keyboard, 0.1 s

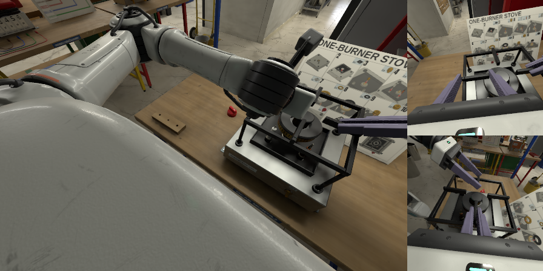R 344 289 239, -64 58 50, 61 0 79, 10. L 211 284 339, 49 59 64, 79 0 -61, 83. Base. Camera 1299, 0 81 59, 100 0 0

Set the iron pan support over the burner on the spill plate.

R> f2 x9 L> f2 x10
